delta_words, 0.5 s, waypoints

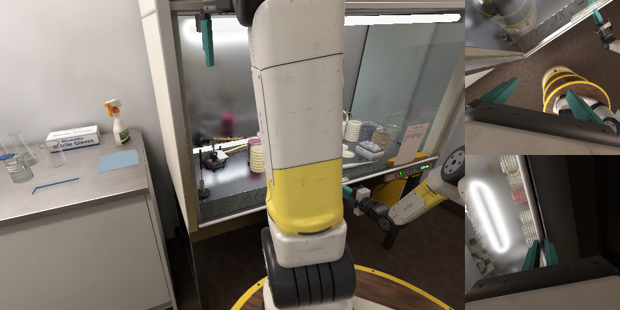R 459 657 888, -36 10 93, 3 99 -9, 13. L 0 76 588, 0 100 0, 92 0 -40, 110. Camera 671, -1 48 88, 100 2 0

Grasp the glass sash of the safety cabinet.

R left 1 up 34 away 3 tipaway 0 close 13 L away 1 tipaway 0
